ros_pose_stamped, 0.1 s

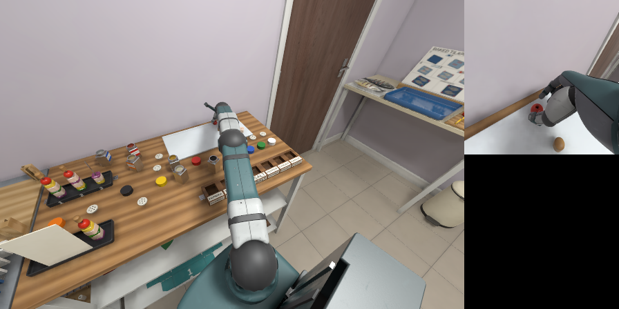R 787 -440 910, 54 19 -82, 33 -94 0, 22, tips 15 21 125, 15 74 125, 6 44 75. Base. Head -42 44. Camera 2 118 1521, 54 -48 -69, -67 -74 0
pose: {position: {x: 0.7866, y: -0.4396, z: 0.9095}, orientation: {x: -0.941, y: -0.159, z: -0.294, w: 0.052}}
gripper: {position: 0.0223}
thumb: {thumb_x: 0.0151, thumb_y: 0.0214, thumb_z: 0.1245}
index: {index_x: 0.0153, index_y: 0.0738, index_z: 0.1252}
middle: {middle_x: 0.0064, middle_y: 0.0436, middle_z: 0.0746}
base: {forward: 0.0000, left: 0.0000, turn_left: 0.000}
head: {pan: -0.731, tilt: 0.767}

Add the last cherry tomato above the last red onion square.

pose: {position: {x: 0.7865, y: -0.4412, z: 0.8899}, orientation: {x: -0.941, y: -0.158, z: -0.295, w: 0.051}}
gripper: {position: 0.0164}
thumb: {thumb_x: 0.0150, thumb_y: 0.0254, thumb_z: 0.1239}
index: {index_x: 0.0153, index_y: 0.0699, index_z: 0.1252}
middle: {middle_x: 0.0064, middle_y: 0.0436, middle_z: 0.0747}
